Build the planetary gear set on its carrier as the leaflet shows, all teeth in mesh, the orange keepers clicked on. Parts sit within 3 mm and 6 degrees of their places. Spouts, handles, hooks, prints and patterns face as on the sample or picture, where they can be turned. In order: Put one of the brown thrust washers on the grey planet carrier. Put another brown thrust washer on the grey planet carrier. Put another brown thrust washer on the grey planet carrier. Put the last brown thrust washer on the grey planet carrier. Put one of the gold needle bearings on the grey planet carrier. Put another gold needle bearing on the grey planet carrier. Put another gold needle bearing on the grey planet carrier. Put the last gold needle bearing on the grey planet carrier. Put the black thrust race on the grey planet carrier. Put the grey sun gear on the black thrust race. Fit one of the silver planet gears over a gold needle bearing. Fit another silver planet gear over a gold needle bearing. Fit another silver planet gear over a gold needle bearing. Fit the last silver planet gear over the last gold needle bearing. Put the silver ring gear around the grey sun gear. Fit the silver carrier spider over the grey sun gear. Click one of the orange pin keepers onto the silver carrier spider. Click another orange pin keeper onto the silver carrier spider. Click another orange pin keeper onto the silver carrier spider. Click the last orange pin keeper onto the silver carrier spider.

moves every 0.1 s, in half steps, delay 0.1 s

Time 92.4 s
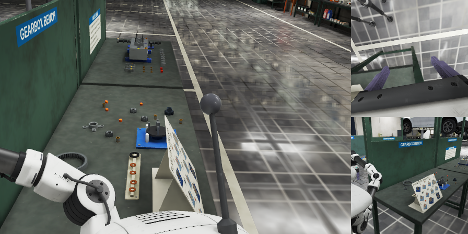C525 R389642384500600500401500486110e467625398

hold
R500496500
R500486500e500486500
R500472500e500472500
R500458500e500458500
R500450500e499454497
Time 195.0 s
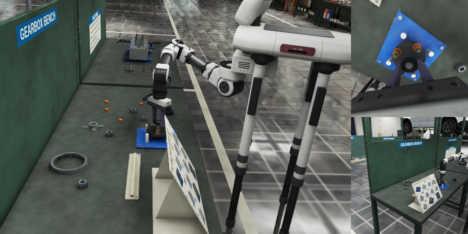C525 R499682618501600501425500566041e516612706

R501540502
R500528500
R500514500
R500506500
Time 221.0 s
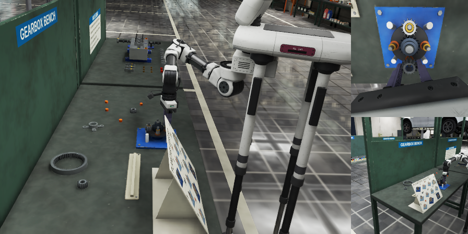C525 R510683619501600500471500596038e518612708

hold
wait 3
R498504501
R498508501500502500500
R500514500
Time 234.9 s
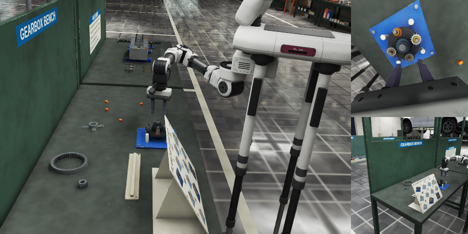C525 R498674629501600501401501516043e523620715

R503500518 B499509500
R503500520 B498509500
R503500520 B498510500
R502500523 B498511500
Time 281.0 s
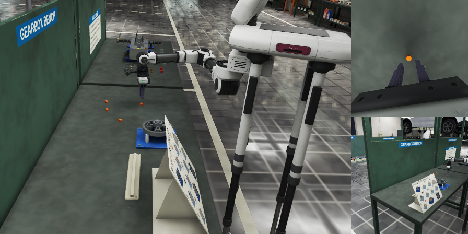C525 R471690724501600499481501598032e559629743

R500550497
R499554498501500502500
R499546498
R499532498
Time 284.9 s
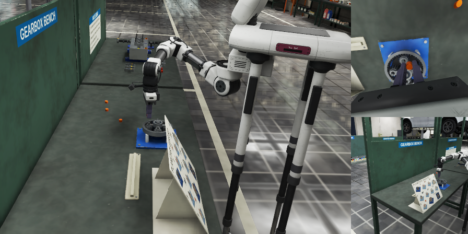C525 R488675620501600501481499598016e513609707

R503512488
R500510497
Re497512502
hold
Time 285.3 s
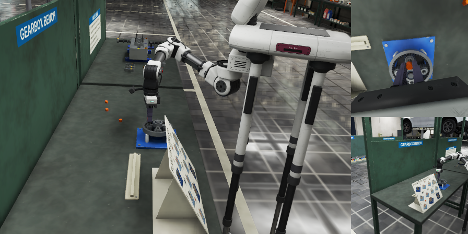C525 R488678617501600501481499598016e511609704

hold
hold
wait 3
R501506502
R501512502
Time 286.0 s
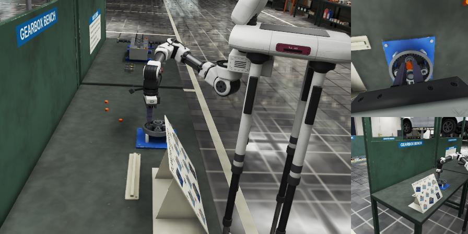C525 R488678617500600501481499598016e510610704

R501516502
R500518500
R502520499
R502522499
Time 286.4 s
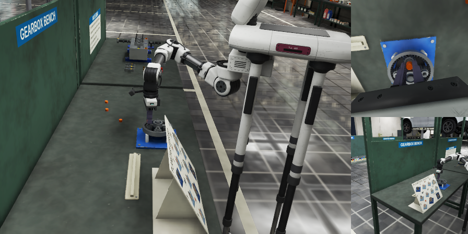C525 R488681617501600501481499598016e510612704

R500524500
R500526500
R500532500
R500534500
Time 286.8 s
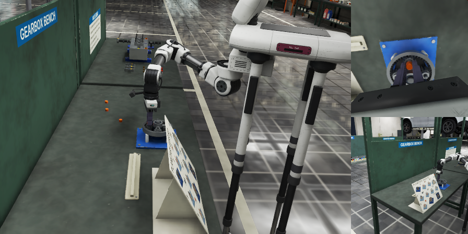C525 R489682617500600500481499598016e509612704

R500534500
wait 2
R500522500
R500512500
R500504500
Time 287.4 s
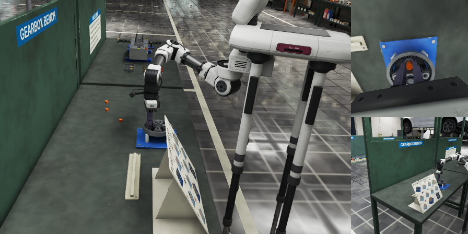C525 R488682617500600501481499598016e509613704

R500500500
R500498500
hold
hold
R500498500500500500510
R500498500500500500506
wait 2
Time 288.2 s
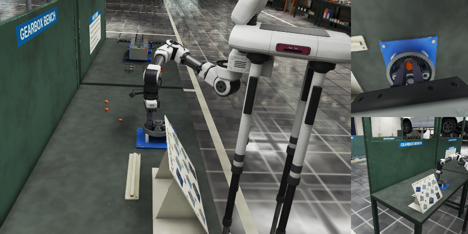C525 R488682617500600500481500598016e510612704

hold
hold
R498492501
R496474505
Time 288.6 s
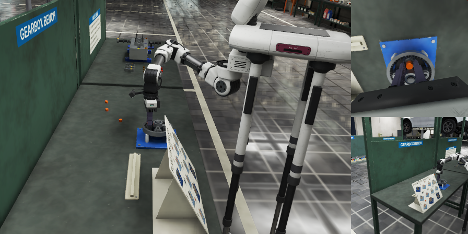C525 R488682617500600500481500598022e510612704

R481464521
R457470549
R434482572500500500509
R425492583
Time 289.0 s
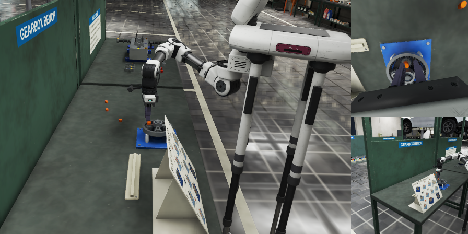C525 R485676622500600500481500598022e512610707

R425498583
R425500583
R425504583
R425508583
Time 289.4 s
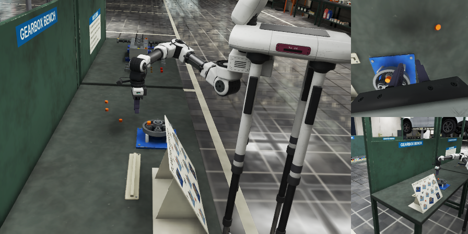C525 R470675638501600500481500598031e518613714

R426518582
R428530578
R440542567
R459554545
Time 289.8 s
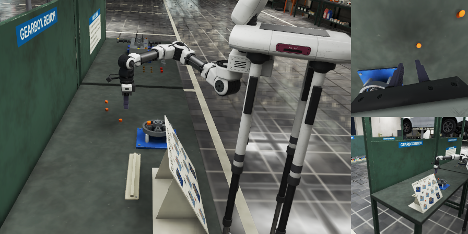C525 R455678654501600500481500598031e519617718

R476552525
R492542509502500499500
R496524501
R499514498
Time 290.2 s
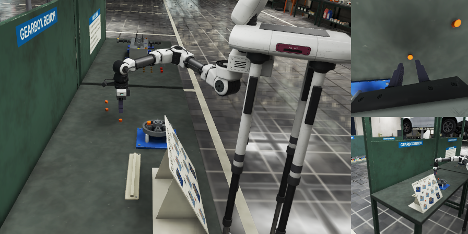C525 R449688661501600500481500598031e518623718

R500508500
hold
hold
hold
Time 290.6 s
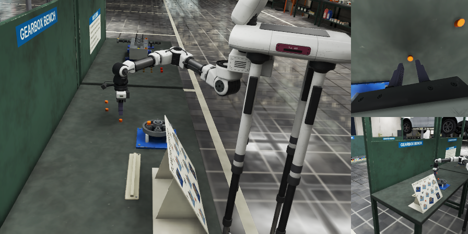C525 R449690661501600500481500598031e517624718

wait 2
R501514502
R501532502
R501548504
R500554503
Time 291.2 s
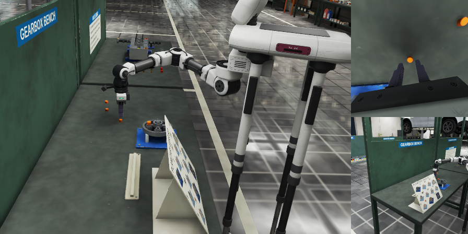C525 R449694661501600500481500598031e517625718

R500544503
R500532500
R500516500
R500510500
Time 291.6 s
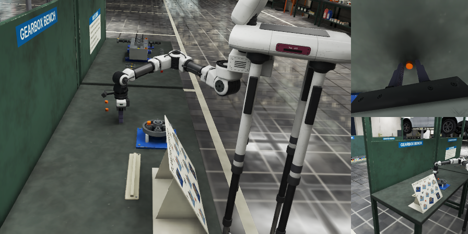C525 R449702661501600500481500598031e517629718

hold
R500504500500500500477
hold
R500506500
hold
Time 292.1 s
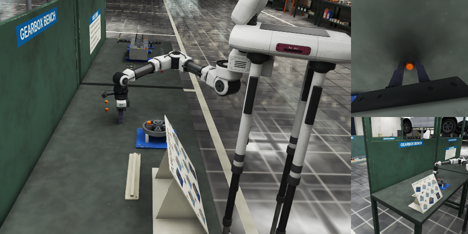C525 R449702661501600500481500598030e517630719

hold
hold
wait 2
R499486506
R501462504e504488502
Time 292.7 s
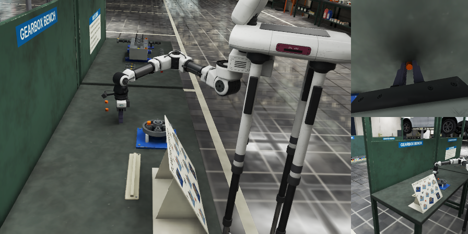C525 R449702661501600500481500598016e517630718

R506428498
R514406489
R532402476
R553414461500500500500
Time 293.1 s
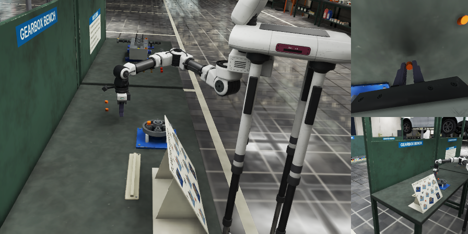C525 R450691661501600500481500598016e518625719

R572436449
R582454442
R588474437
R590486433
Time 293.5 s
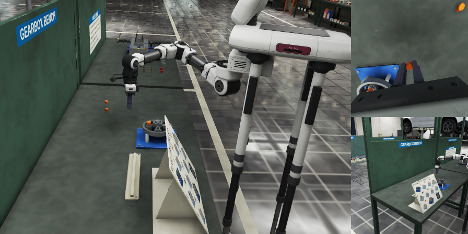C525 R463677652500600501481499598016e522615720

R592494432
R594498433
R593500434
R593502434
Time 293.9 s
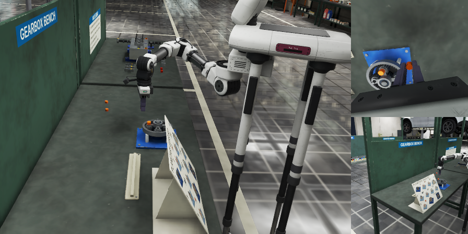C525 R481675639500600501481499598016e523611718

R593502431e472506476
R590502433e462524476
R580504440e462518469
R565506454e471500467
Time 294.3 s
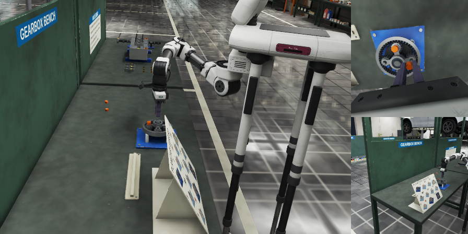C525 R500675625500600501481499598016e518611713

R542512469
R519516486
R505516496
R502512499
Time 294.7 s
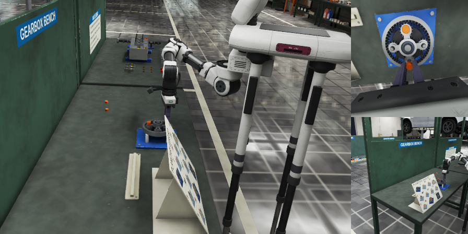C525 R509677619501600501481499598016e513611708

hold
hold
hold
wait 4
R498504501
